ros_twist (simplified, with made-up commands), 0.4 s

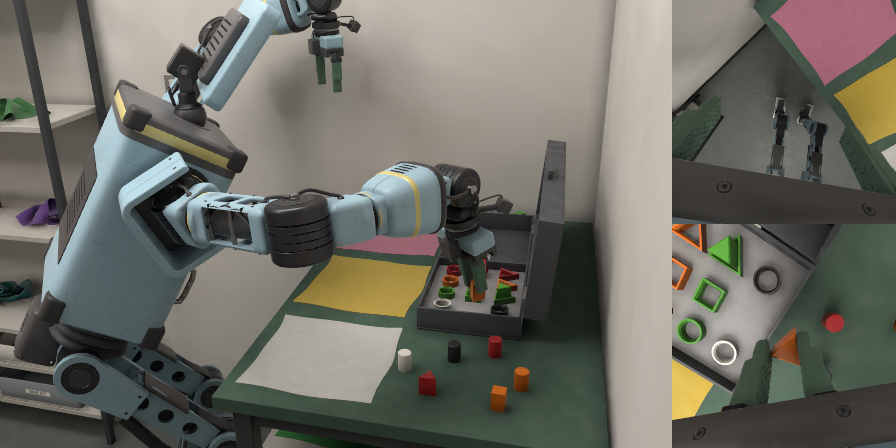R 558 -473 124, 26 3 -97, 14 -99 0, 24. L 517 193 393, 1 0 -100, 0 -100 0, 110. Base. Camera -47 -1478 718, 30 88 -37, 94 -34 -5

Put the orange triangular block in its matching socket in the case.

right_twist: {linear: {x: 0.133, y: 0.177, z: 0.001}, angular: {x: 0.00, y: -0.01, z: -0.32}}
right_gripper: {position: 0.019}
left_twist: {linear: {x: 0.000, y: 0.000, z: 0.000}, angular: {x: 0.00, y: 0.00, z: 0.00}}
left_gripper: {position: 0.110}
cmd_vel: {linear: {x: 0.000, y: 0.000}, angular: {z: 0.000}}
